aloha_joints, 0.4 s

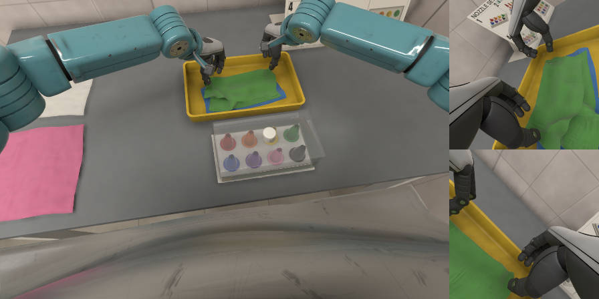R joints 67 40 -73 89 39 -61 52, 593 -213 75, 0 -1 -100, 100 5 0, 34, tips 15 22 125, 21 71 126, 4 71 125. L joints 79 10 -93 71 57 -45 33, 568 -43 67, -1 -1 -100, -77 63 0, 33, tips 15 -23 125, 21 -71 125, 4 -71 125. Torso joints 332. Base. Head -9 66. Camera 119 -9 544, 40 -6 -91, -15 -99 0
[1.385, 0.179, -1.626, 1.238, 1.003, -0.793, 0.571, 0.35, 0.015, -0.023, 0.125, 0.021, -0.071, 0.125, 0.004, -0.071, 0.125, 1.165, 0.702, -1.277, 1.557, 0.689, -1.072, 0.903, 0.35, 0.015, 0.022, 0.125, 0.021, 0.071, 0.126, 0.004, 0.071, 0.125, 0.332, 0.000, 0.000, 0.000, -0.150, 1.149]

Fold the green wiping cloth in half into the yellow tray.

[1.384, 0.198, -1.615, 1.202, 1.267, -0.733, 0.104, 0.34, 0.015, -0.022, 0.125, 0.021, -0.071, 0.125, 0.004, -0.071, 0.125, 1.180, 0.741, -1.260, 1.623, 0.713, -1.115, 0.903, 0.35, 0.015, 0.022, 0.125, 0.021, 0.071, 0.126, 0.004, 0.072, 0.126, 0.332, 0.000, 0.000, 0.000, -0.151, 1.149]
